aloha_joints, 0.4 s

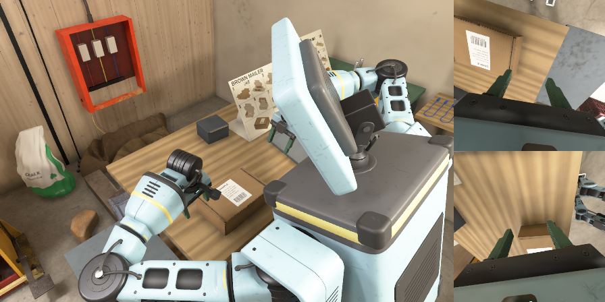R joints 139 60 -122 121 -81 64 -35, 438 -254 1023, 14 19 -97, -99 -1 -15, 70. L joints 98 49 -72 123 -93 91 -105, 416 169 1031, 10 -17 -98, -3 98 -17, 70. Torso joints 466. Base. Camera -104 518 1760, 57 -52 -64, -69 -73 -1
[1.718, 0.850, -1.254, 2.153, -1.624, 1.592, -1.828, 0.64, 2.421, 1.039, -2.131, 2.106, -1.413, 1.121, -0.614, 0.63, 0.466, 0.000, 0.000, 0.000]

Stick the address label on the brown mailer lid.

done
